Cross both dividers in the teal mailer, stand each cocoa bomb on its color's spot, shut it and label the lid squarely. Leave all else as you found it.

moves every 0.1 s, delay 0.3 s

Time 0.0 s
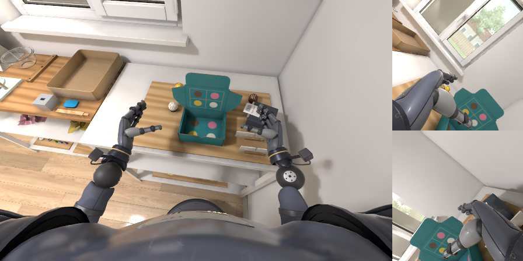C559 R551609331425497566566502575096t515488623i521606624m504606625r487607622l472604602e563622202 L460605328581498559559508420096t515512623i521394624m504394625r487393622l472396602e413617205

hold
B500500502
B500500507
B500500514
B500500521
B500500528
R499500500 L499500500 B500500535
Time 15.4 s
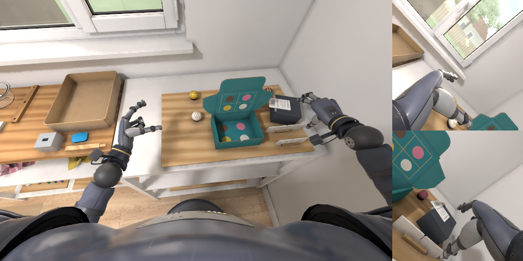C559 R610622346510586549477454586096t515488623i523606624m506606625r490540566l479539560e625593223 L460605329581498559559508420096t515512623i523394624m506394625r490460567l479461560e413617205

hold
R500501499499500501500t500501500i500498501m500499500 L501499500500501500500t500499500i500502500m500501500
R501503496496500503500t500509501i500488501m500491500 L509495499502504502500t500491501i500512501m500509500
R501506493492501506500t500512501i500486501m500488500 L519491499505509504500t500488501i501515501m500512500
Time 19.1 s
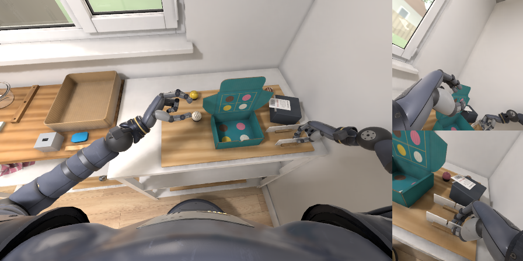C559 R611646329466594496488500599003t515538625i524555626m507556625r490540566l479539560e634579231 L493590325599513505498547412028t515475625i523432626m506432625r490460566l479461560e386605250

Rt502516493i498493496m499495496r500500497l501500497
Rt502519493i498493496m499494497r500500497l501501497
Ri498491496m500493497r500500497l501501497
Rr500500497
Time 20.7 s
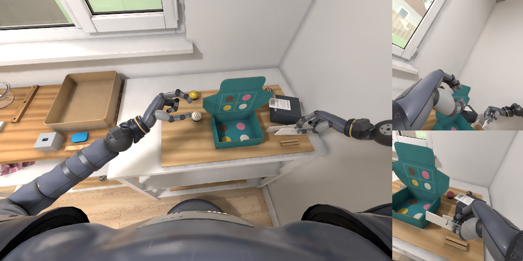C559 R600626329448586502490492599000t515540624i524553625m507553625r490541556l478542551e633578226 L493590325599513505498547412028t515475625i523432626m506432625r490460566l479461560e386605251

R456484497506498518500
R457486498506498518500e483527498
R456487500507498518500e481529500
R455487501507497518500
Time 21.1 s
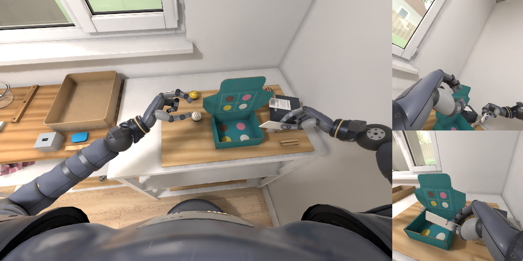C559 R579617329428569507492481598000t515540624i524553625m507553625r490543556l478542551e629586223 L494590325599513505498547412028t515475625i523432626m506432625r490460566l479461560e386605251

R455488501507497518500
R455488502507497518500
R455488502507497517500
R456489503506496517500
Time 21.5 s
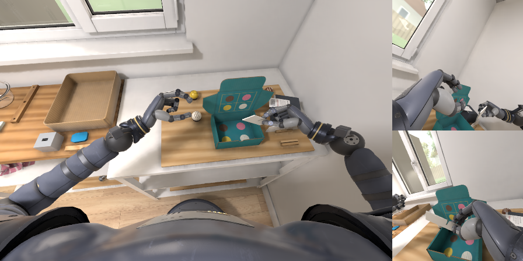C559 R559610328412547510495470595000t515540624i524553625m507553625r490543556l478542551e621598223 L493590325599513505498547412028t515475625i523432626m506432625r490460566l479461560e386605251

R457490503506496517500
R458490504506496517500
R463491503506496515500
R470493502505496512500e467516511
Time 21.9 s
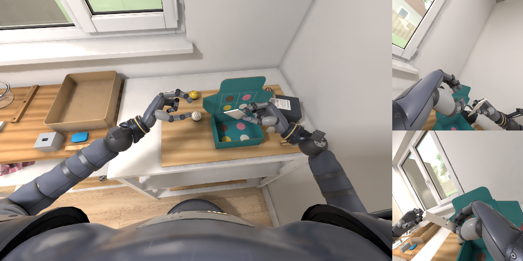C559 R539604329403521508499460592000t515540624i524553625m507553625r490543556l478542551e606614227 L494590325599513505498547412028t515475625i523432626m506432625r490460566l479461560e386605251

R481496501503497508500
R492499501
hold
R501500500500500500500
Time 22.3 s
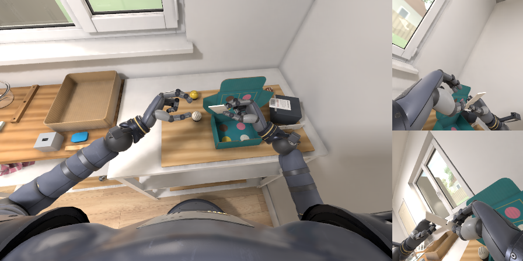C559 R525600330400501503502453588000t515540624i524553625m507553625r490543556l478542551e588624231 L494590325599513505498547412028t515475625i523432626m506432625r490460566l479461560e386605251

hold
L507499498500499500500
L519499496499496501500
L528499496499494501500
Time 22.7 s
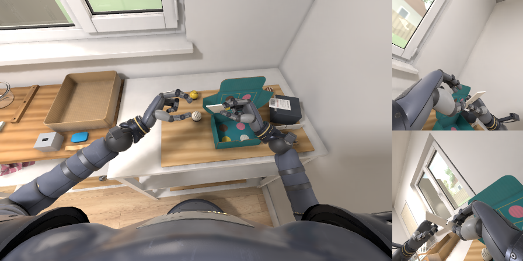C559 R523600330400499502503453588000t515540624i524553625m507553625r490543556l478542551e586625232 L493590325599513505498547412028t515475625i523432626m506432625r490460566l479461560e386605251

L530500497500494500500
L528501499
Rt502516494m499492496 L524503501
L516503502
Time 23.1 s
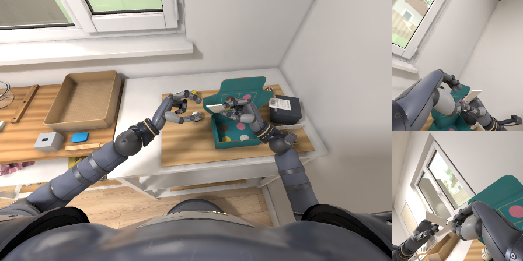C559 R523600330400499502503453588000t515540624i524553625m507553625r490543556l478542551e586625232 L502590324598514510503546411028t515475625i523432626m506432625r490460566l479461560e392610251

hold
hold
hold
L500499500
